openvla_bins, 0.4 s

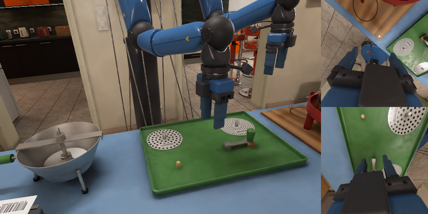R 143 33 554, 6 90 43, -39 -37 84, 48. L 415 -143 731, 7 90 43, -73 34 -60, 94. Base. Camera 393, -7 -90 -43

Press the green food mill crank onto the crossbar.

164 147 142 132 160 143 131 128 128 128 128 128 128 255 128 128 128
